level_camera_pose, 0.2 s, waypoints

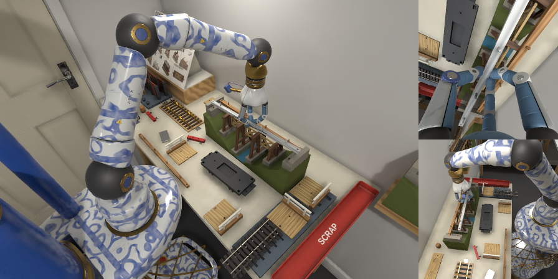R 93 574 642, -5 100 -4, 82 6 57, 8, tips 0 -17 146, 9 6 143, -4 7 142. Base. Camera 778, -7 71 70, 100 10 0
R523644410495600496582506557008t500500500i500500500m500500500 B500500500

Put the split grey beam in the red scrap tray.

R528642402494600497589507544000t500517491i496488496m507488493
